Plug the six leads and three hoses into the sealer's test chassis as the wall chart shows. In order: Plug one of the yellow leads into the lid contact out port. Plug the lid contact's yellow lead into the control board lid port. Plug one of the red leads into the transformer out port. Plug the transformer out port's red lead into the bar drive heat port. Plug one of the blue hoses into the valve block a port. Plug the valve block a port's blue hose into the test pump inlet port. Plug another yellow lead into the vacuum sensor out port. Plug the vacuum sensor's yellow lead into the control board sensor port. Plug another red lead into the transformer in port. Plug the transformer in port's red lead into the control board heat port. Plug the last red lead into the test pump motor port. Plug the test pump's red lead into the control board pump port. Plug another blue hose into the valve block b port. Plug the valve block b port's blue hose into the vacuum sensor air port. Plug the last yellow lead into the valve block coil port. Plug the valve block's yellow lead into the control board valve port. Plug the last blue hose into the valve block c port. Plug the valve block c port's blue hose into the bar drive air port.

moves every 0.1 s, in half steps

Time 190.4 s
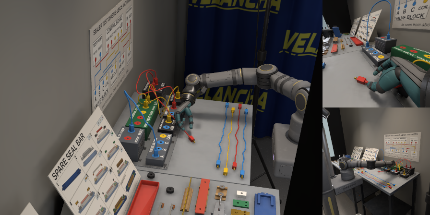C526 R531735674532571437411500455013t513522604i513557606m506537562e614688701

R507508483505502503500
R515516470510506505500
R521522460513506506500
R521526462
R517528467508504504500
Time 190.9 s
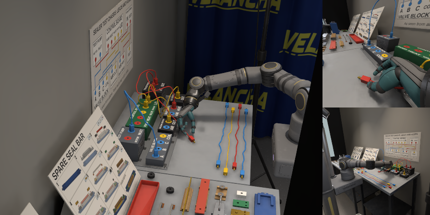C526 R534738669528575441410500457013t513522604i513557606m506537562e619686703

R510522480
R506518487t500502501i500496500
Rt499504501i500494500
R501506496i500494500
Rt500506500i501494500
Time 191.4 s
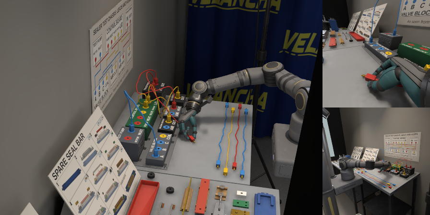C526 R535742666527576441409500458007t513524605i513552606m506537562e621686704

R499502498t500507500i501494500
Rt500503499i500497499
Rt501510496i501490496m500500499
Rt502519493i503482492m500500497
Rt503524490i505477489
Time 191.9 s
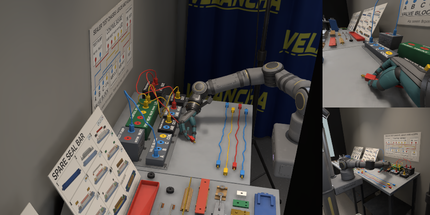C526 R535742666527576441409500458003t513527605i513549605m506537561e621686704

R500498500i504478490m500500497
R500492500501500502500m500500497
R500484500503500503500
R500470500508500504500m500500497e509482503
R498458501513500506500
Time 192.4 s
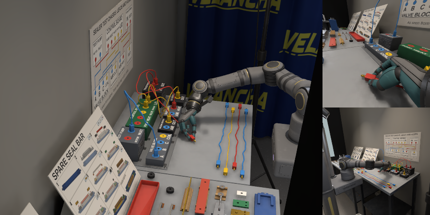C526 R535740666526578443409499458003t513528604i514550605m506537557e621685704

R492442501520500510500
R485432500527498512500m500500498
R476424504533498517500
R468424504538498519500
R462424506543498522500m500501498
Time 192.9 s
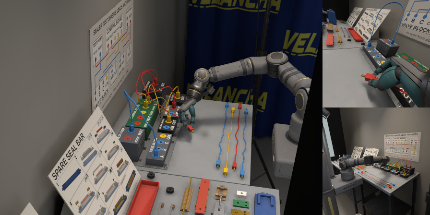C526 R532729667519588457410499457003t513528604i514550605m506537554e622674703

R458426507545498521500
R456432508545498523500
R452438509543498522500
R447446511543498524500
R439452511543498524500e472454465
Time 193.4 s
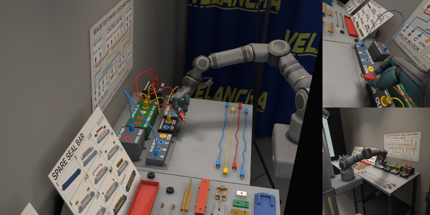C526 R523717669506599484410499456003t513528604i514550605m506538553e620660697

R433460513545498523500e467460462
R429466514545498523500
R426474518545498523500
R425480516546498525500
R424484518546498525500
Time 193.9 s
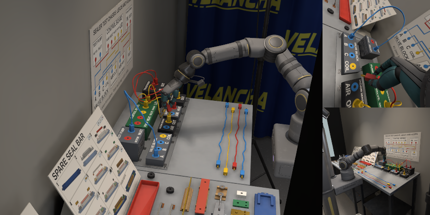C526 R510711673492599513411499454003t513528604i514550605m506538553e613653690

R424488518546498525500
R424490518545500523500
R424490518545500523500
R424494518545500523500
R430500516543498524500e453500452
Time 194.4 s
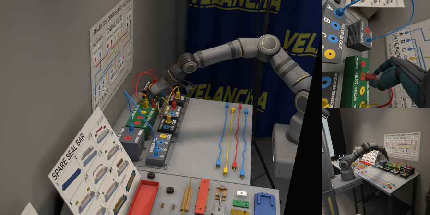C526 R495708677478588541412499453003t513528604i514550605m506538553e604650680

R439516513540498521500
R451530510535498518500
R466542507528498514500
R478546503521498512500
R488540502515498508500
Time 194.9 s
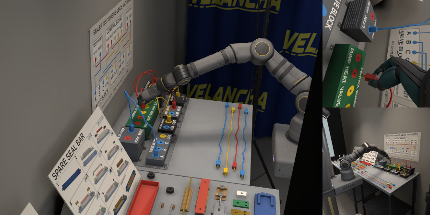C526 R485713680468574559412500452003t513528604i514550605m506538553e597651673

R494530502
R496518501505500503500
R499510503
R498506501503500501500
R500502500
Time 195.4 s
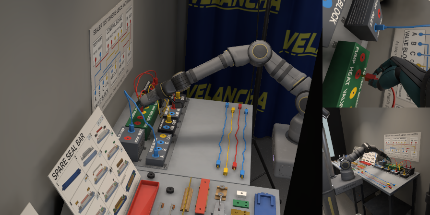C526 R484717680466571562412499452003t513528604i514550605m506538553e595652671

Rt504522491
hold
hold
hold
R501504504499502509500
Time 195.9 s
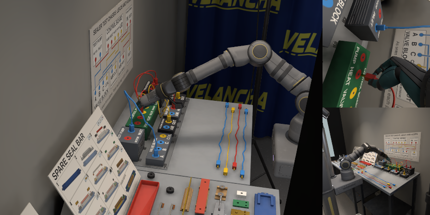C526 R484717680466571562412500452003t514528604i514550605m506538553e595652671

R501508504496500514500
R501512504496500514500
R503512501
R500512500
R500512500
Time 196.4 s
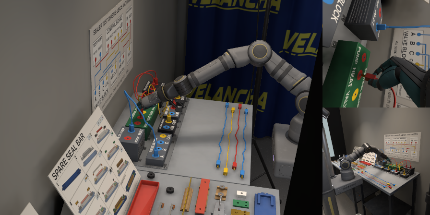C526 R484719680461569561413493452003t514528604i514550605m506538553e595653672

R500510500
R500508500
hold
hold
hold
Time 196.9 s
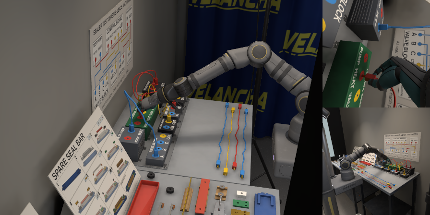C526 R484720680461569561413493452003t514528604i514550605m506538553e595654673

hold
hold
hold
hold
hold
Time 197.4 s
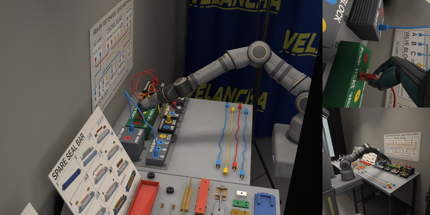C526 R484720680461569561413493452003t514528604i514550605m506538553e595654673

R501508502
R501516504t504531485i506469482
R504524505t504533483i507467480
R504528505t504534482i507467479
R501526504
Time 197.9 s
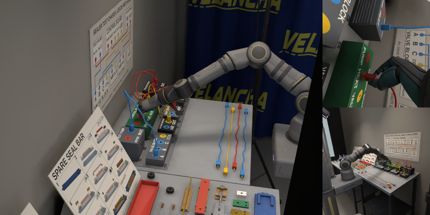C526 R485722680461569561413493452002t514529604i513549605m506538553e595655674

R501526504
R502522506
R502520508
R502514508
R506510504
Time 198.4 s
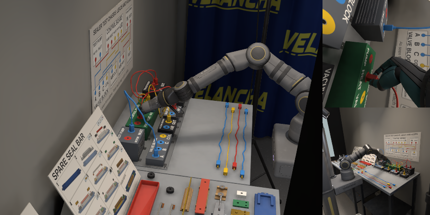C526 R485724680460569561413493452002t511530604i513550605m506538553e595656675

R504510505
R502510506
Rt508531483
hold
hold
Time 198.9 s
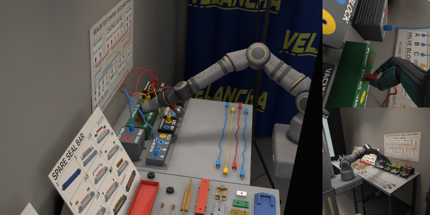C526 R485724680460569561413492452002t511530604i513550605m506538553e595656675

hold
hold
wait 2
R499506504
R497500503t506524489i506473486
R496498501t502509497i502490497
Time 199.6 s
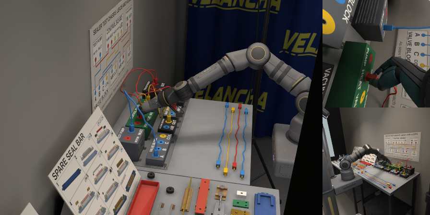C526 R485724680461569561413493452002t512529604i513550605m506538553e595656675

R496498501t499500500i500501500
Rt500499500i500502500
Rt500499500i500502500
Rt500499500i499502500
Rt500495500i499505500m500500501
Rt501494500i500504500m500499505
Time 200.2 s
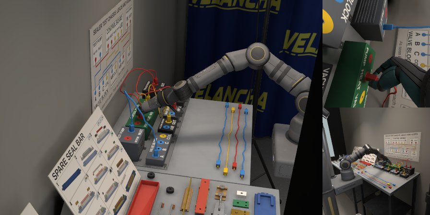C526 R484724680461569561413493452008t511526604i513554606m506538553e594656674

Rm500499504
R500498500t501498500m499499506
R503494497m499501503
R507486489i500499500m500501503
R516472478m500500502
